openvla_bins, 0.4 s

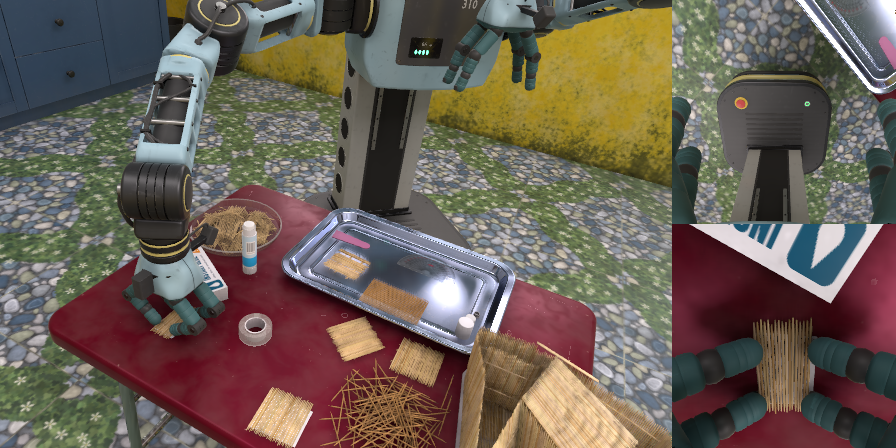R -228 144 678, -9 82 56, 88 33 -34, 22, tips 19 -18 109, 19 20 109, -19 18 108, -19 -18 109. L 253 -237 777, -9 82 56, -95 10 -30, 112, tips 19 66 131, 19 -66 131, -19 -66 131, -19 66 131. Camera 514, 9 -82 -56

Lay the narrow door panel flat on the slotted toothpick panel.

129 116 120 128 128 128 11 128 128 128 128 128 128 128 127 128 128 128 128 128 128 128 128 128 128 255 128 128 128 128 128 128 128 128 128 128 128 128
